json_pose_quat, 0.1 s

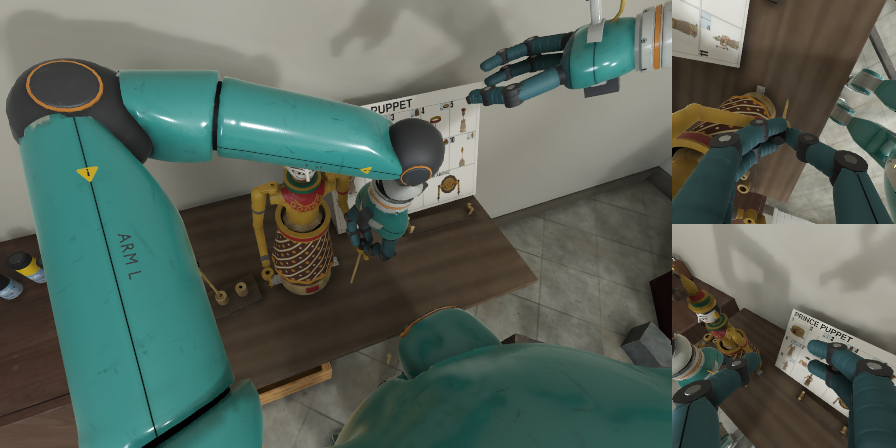R 442 -112 466, 55 59 -59, 74 -68 1, 48, tips 0 -33 146, 12 32 147, -12 32 146. L 360 51 230, 11 8 -99, -91 -39 -13, 1, tips 0 9 144, 12 -5 145, -12 -12 146. Base. Camera 87 169 709, 55 -13 -82, -18 -98 3
{"right": {"position": [0.442, -0.112, 0.466], "rotation": [0.179, -0.815, -0.360, -0.418], "gripper": 0.048, "thumb": [0.000, -0.033, 0.146], "index": [0.012, 0.032, 0.147], "middle": [-0.012, 0.032, 0.146]}, "left": {"position": [0.360, 0.051, 0.230], "rotation": [0.066, -0.835, 0.546, -0.023], "gripper": 0.001, "thumb": [0.000, 0.009, 0.144], "index": [0.012, -0.005, 0.145], "middle": [-0.012, -0.012, 0.146]}, "base": [0.000, 0.000, 0.000]}

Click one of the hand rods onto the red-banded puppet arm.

{"right": {"position": [0.442, -0.111, 0.465]}, "left": {"position": [0.362, 0.053, 0.232], "rotation": [0.055, -0.835, 0.547, -0.022], "gripper": 0.000, "thumb": [0.000, -0.004, 0.138], "index": [0.012, 0.004, 0.141], "middle": [-0.012, 0.000, 0.141]}}
